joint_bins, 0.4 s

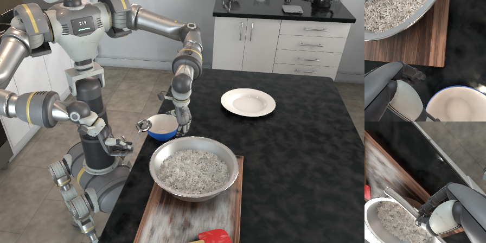R joints 66 46 -79 97 -117 40 9, 627 -94 193, 71 70 -12, -5 -12 -99, 0, tips 14 34 104, 19 43 105, 5 42 104, -9 41 102, -23 40 92. L joints 78 40 -96 87 -96 79 -132, 498 168 115, -64 0 -77, -77 0 64, 81, tips 13 11 103, 18 -87 105, 3 -90 105, -11 -90 102, -23 -86 87. Torso joints 383. Camera 1394 -444 879, -66 49 -57, 59 81 0

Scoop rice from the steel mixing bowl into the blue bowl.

131 126 129 127 118 135 138 0 128 128 128 128 128 128 128 128 128 128 128 128 128 128 128 126 128 127 128 127 126 128 245 128 122 130 128 132 129 128 131 128 128 131 128 128 131 130 128
